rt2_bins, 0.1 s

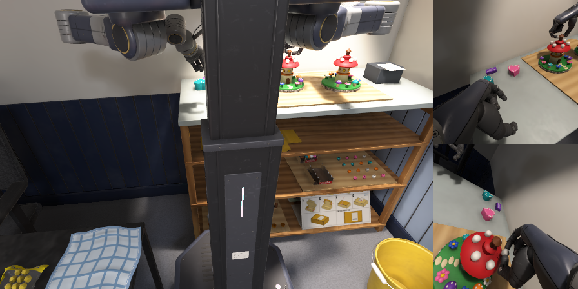R 579 -359 1005, 10 11 -99, 47 87 15, 4, tips 18 33 106, 18 59 108, 6 44 64, -10 42 58, -22 41 52. L 367 23 1003, -4 -43 -90, -100 9 0, 32, tips 15 -14 125, 15 -80 126, 7 -43 74, -10 -40 66, -22 -39 60. Base. Camera -568 82 1303, 83 -6 -55, -9 -100 -3

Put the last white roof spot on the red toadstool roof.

0 128 128 125 129 126 128 255 128 128 128 128 128 128 128 128 128 128 128 128 128 128 128 128 128 128 128 128 128 169 128 128 128 128 128 128 128 128 128 128 128 128 128 128 128 128 128 128
